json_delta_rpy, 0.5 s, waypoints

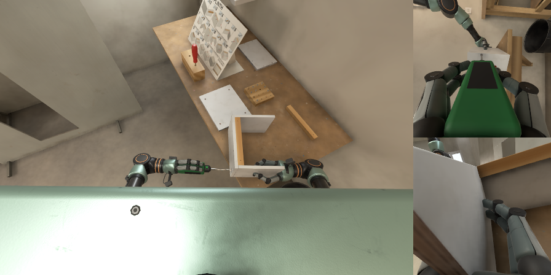R 290 -203 80, -3 100 -1, 98 3 -21, 6, tips 0 -13 145, 12 7 145, -12 12 146. L 293 29 99, -7 -100 0, -1 0 -100, 35, tips 0 26 144, 12 -27 146, -12 -26 146. Base. Camera 112 1 786, 42 0 -91, 1 -100 0

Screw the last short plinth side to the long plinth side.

{"right": {"position": {"x": 0.3, "y": 10.3, "z": -1.7}, "rotation": {"roll": 0.1, "pitch": 0.8, "yaw": -0.5}, "grip": 0.00, "thumb": {"thumb_x": 0.0, "thumb_y": 34.3, "thumb_z": -21.2}, "index": {"index_x": 0.0, "index_y": -21.1, "index_z": -12.1}, "middle": {"middle_x": 0.0, "middle_y": -28.3, "middle_z": -15.1}}, "left": {"position": {"x": -0.1, "y": -15.3, "z": 1.6}, "rotation": {"roll": 0.1, "pitch": -0.6, "yaw": 0.3}, "grip": 0.16, "thumb": {"thumb_x": 0.0, "thumb_y": -41.8, "thumb_z": -24.8}, "index": {"index_x": 0.0, "index_y": 32.7, "index_z": -13.4}, "middle": {"middle_x": 0.0, "middle_y": 34.1, "middle_z": -15.0}}, "base": {"forward": 0.0, "left": -0.1, "turn_left": 0.0}}
